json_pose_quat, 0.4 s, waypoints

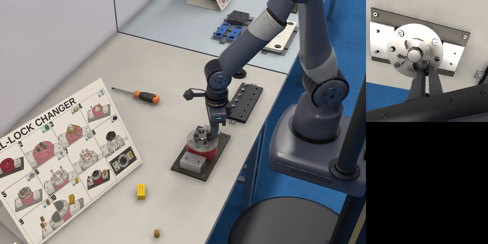R 344 169 81, 0 0 -100, 49 -87 0, 9. Base. Camera 5 1190 1069, 30 -69 -66, -91 -40 0
{"arm": {"position": [0.344, 0.169, 0.081], "rotation": [0.001, 0.967, 0.253, -0.002], "gripper": 0.009}, "base": [0.000, 0.000, 0.000]}

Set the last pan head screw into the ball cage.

{"arm": {"position": [0.344, 0.170, 0.078], "gripper": 0.024}}
